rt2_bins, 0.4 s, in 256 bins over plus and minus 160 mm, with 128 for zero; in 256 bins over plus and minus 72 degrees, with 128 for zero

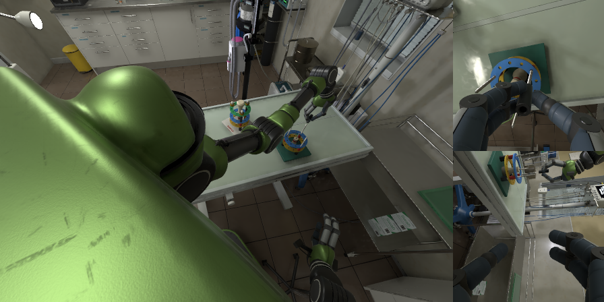R 408 -72 197, 90 40 -17, 16 7 99, 49, tips 0 -34 145, 12 33 146, -12 33 146. L 776 259 214, -7 5 -100, 78 -62 -9, 4, tips 0 11 145, 12 -10 146, -12 -10 146. Base. Head 52 57. Camera 77 56 812, 34 43 -84, 79 -62 0

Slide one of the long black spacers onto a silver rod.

0 128 128 128 128 128 128 155 128 128 128 128 128 128 128 128 128 127 128 106 128 128 128 255 128 128 128 128 128 128 128 128 128 128 128 128 128 128
